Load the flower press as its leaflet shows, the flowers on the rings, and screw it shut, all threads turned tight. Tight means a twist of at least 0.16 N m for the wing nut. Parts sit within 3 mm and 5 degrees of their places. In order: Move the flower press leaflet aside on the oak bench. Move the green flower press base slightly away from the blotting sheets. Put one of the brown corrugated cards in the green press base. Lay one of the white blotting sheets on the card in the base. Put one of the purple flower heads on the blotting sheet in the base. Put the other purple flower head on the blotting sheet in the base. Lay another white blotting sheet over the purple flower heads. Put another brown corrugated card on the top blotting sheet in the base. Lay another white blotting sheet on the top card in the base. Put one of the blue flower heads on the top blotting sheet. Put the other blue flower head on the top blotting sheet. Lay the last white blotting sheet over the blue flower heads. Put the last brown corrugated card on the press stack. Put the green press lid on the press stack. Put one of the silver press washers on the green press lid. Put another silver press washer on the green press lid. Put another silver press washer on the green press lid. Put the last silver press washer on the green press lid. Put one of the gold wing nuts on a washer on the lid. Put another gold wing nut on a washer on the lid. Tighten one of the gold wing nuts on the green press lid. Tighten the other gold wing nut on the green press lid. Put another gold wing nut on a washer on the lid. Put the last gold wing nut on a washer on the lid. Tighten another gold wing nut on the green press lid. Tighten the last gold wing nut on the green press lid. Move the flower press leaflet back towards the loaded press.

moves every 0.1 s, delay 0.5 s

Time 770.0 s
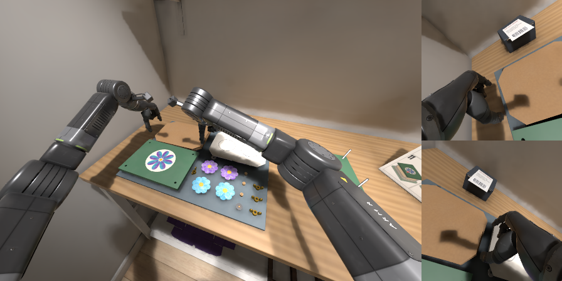C541 R498594366494600504543499590047t515508625i515595626m506544573r490540565l479540559e558566303 L437594387507600500478501402048t515495624i515407627m506456573r490460565l479461559e409572293 E500530

Rt500502500i500493500m500500498r500501498l500500498 Lt500499500i500501500m500500499
R501501499500499500500t500498500i500499500m500500501r501500500l501500500 L502501498i500501500m500501500
R502504500500498500500i500502500m500500501r500500501 L502504498500499500500t500498500i500505500m500500499r500500499l500500499
R503509501500498500500l500500501 L502509498t500501500i500501500m500500501r500500501l500500501
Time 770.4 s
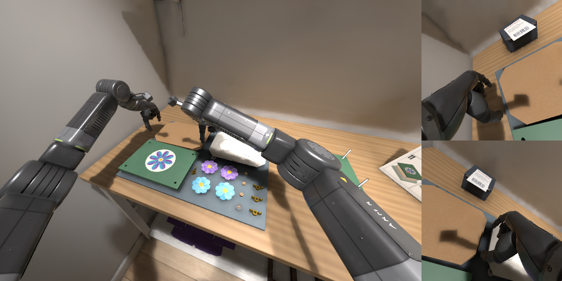C541 R498594366494600504544499590039t515511624i515587625m506544574r490540566l479540559e557566303 L436594387507600500480501402043t515491624i515411626m506456574r490459566l479461560e408572293 E500530

R503513502 L502513498500498500500t500499500i500502500m500499500r500500501l500500501
R502514501 L502514498t500502500i499500500m500500501
R501513499 L501512499
R501508498 L501507499
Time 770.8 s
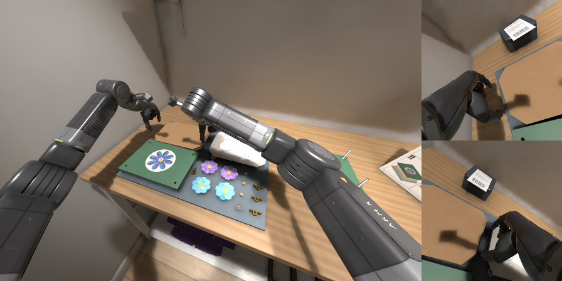C541 R498594366494600504543499590037t515511624i515582625m506543574r490540565l479539559e557566303 L437594387507600500480501402040t515490624i515414626m506457574r491459565l479461559e408572293 E500530

hold
R501500499 L501500499i501500500
hold
hold
